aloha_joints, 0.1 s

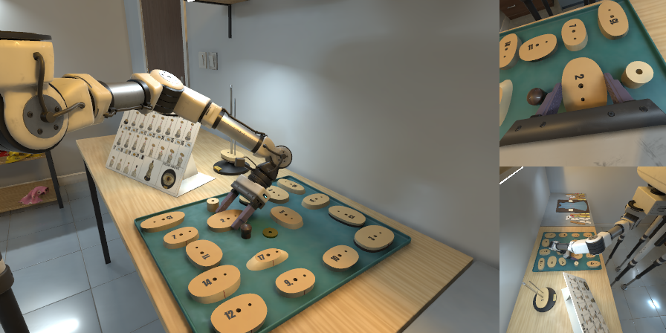R joints -41 91 122 80 -125 -101 -32, 628 56 19, -77 0 -64, 0 100 0, 75. Torso joints 676. Base. Camera 280 -532 447, 54 76 -37, 82 -57 2
[-0.716, 1.591, 2.130, 1.402, -2.190, -1.767, -0.551, 0.68, 0.676, 0.000, 0.000, 0.000]

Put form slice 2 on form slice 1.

[-0.730, 1.611, 2.113, 1.427, -2.193, -1.775, -0.553, 0.65, 0.676, 0.000, 0.000, 0.000]
